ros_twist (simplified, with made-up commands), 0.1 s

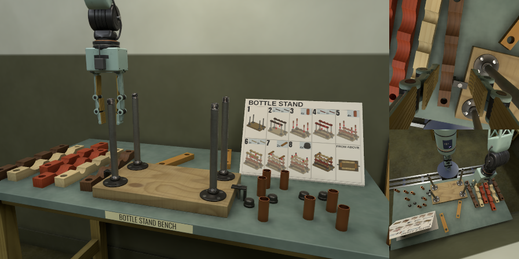R 826 147 213, -2 -1 -100, 9 -100 1, 55. Base. Camera -90 -447 412, 93 28 -23, 29 -96 0

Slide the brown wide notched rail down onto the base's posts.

twist: {linear: {x: 0.025, y: 0.030, z: -0.234}, angular: {x: 0.00, y: 0.00, z: 0.00}}
gripper: {position: 0.056}
cmd_vel: {linear: {x: 0.000, y: 0.000}, angular: {z: 0.00}}
